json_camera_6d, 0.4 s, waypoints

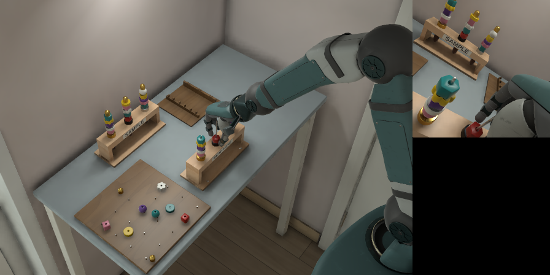R 26 -2 1339, -8 71 70, -63 -58 52, 15, tips 15 26 125, 15 68 125, 6 44 73. Base. Camera 1090, 2 -67 -74
{"arm": {"position": [0.026, -0.002, 1.339], "rotation": [-0.777, 0.400, -0.487, -0.625, -0.584, 0.517], "gripper": 0.015, "thumb": [0.015, 0.026, 0.125], "index": [0.015, 0.068, 0.125], "middle": [0.006, 0.044, 0.073]}, "base": [0.000, 0.000, 0.000]}

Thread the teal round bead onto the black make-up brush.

{"arm": {"position": [0.024, -0.040, 1.289], "rotation": [-0.757, 0.427, -0.495, -0.650, -0.575, 0.497], "gripper": 0.015, "thumb": [0.015, 0.025, 0.124], "index": [0.015, 0.068, 0.125], "middle": [0.006, 0.044, 0.073]}, "base": [0.000, 0.000, 0.000]}
